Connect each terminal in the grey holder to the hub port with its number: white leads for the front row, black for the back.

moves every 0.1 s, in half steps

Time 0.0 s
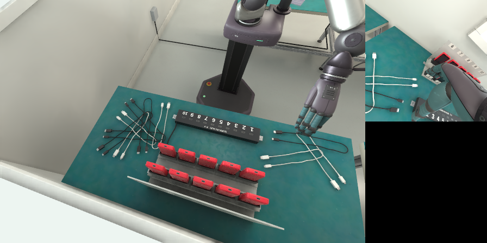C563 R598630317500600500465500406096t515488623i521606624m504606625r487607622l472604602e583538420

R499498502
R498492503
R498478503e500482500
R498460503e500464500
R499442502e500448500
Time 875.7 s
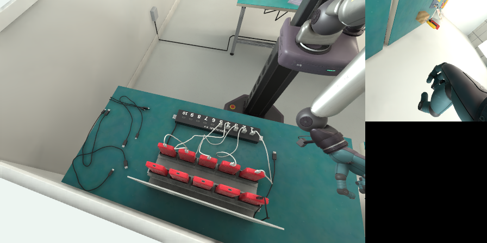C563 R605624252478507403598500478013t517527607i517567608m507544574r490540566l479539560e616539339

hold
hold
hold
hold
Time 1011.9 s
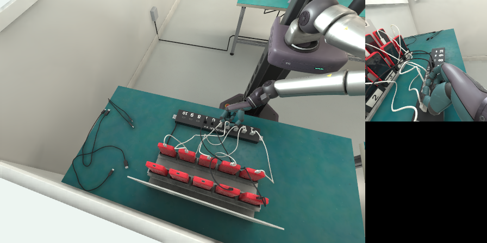C563 R540675331471564429408500538000t520540604i520554605m506543569r490540561l479539555e632584320

R501492506t498501500l500500498
R505484516t498499501i499501502m500499500r500501500l501500500
R511474533t498496501i499504502m500500504r500500502l500500502
R518462550t499494502i499506502m500500506r499501505l500500505
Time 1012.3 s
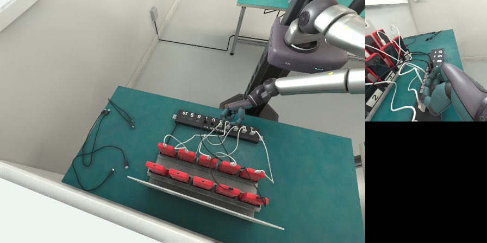C563 R541673333471565429408500538000t518538605i519556607m506543570r490540561l479539555e632582320

R522456561t500494502i499505501e506484505
R519464549r500501503l500500503e506488505
Rm500500501r500500502e505496504
hold
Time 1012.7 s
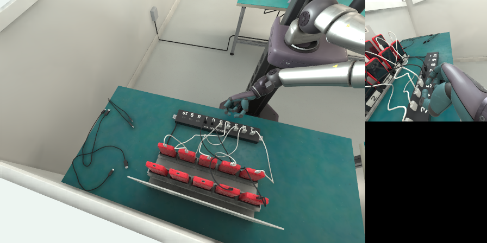C563 R544668340471564429408500538003t518533607i518560608m507543574r490541566l479539559e633580321

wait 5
R498500503
hold
hold
R498500503
hold
hold
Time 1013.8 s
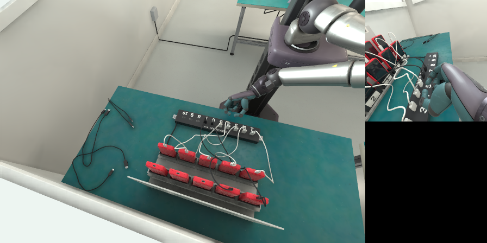C563 R544668340471564429408500538003t518533607i518560608m507543574r490540566l479539559e632580321

R517508487t500502499i500498499
R531516471t500507497i501494497m500500498r500500498l500500499
R537522450t500503499i501497499m500501500r500500499l501500500
R531524441t500507497i501494497m500500498r500500498l500500498
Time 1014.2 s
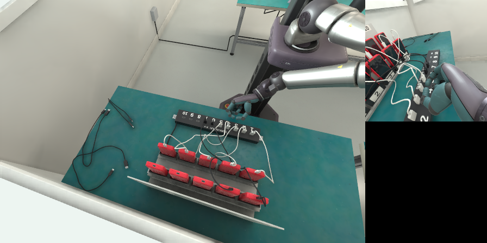C563 R548670335471564429407500538000t518538605i519556606m507543573r490540565l479539559e637579322

R517520443t501510494i502491495m500500497r500500497l501500497
R504514454t500498501i500500501m500500501r500500501l500500501
R497512470t500501500i500498501m499500500r500501500l501500500e515506503
R496510485t499496503i498504503m500500503r500500502l500500502e512512501
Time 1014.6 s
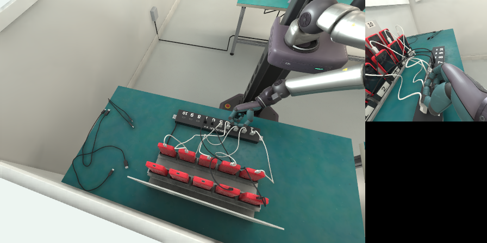C563 R549672328471564429408500538000t518540604i519553606m506543572r490541564l479539558e641578324

R498512496m500500502r500500502e508518499
R498512499t500496502i499504502l500500502e507516498
R499512502t500497502r500500501e500514497
R499512502e502512497
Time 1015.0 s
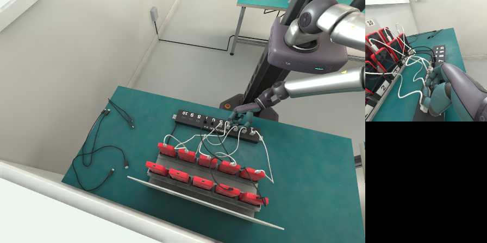C563 R549674328471564429407500538000t518536607i518557608m506543574r490540566l479539560e642581323

R499510502e500510497
R499512502e500512497
R499514502e498510496
R499516502t498499501
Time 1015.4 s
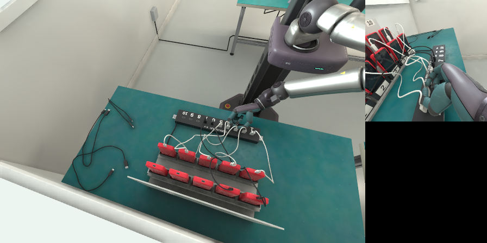C563 R549674328471564429408500538000t519536606i519557607m506543574r490540566l479539560e642582323

hold
Rt497499501
hold
Rt498502499i500499500m500500499r500500499l500500499
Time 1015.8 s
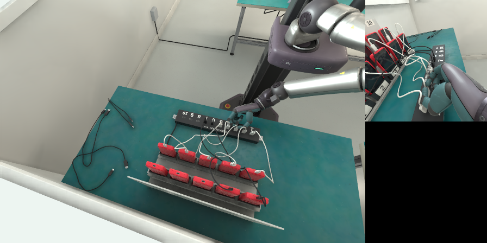C563 R549675328471564429408500538000t520536606i519556606m506543574r490540566l479539560e642582323

Rt498505497i500497499m500500497r500500497l500500497
Rt499507497i501495499l501500497
Rm500500497r500500497
Rm500500497r500500497l501501497
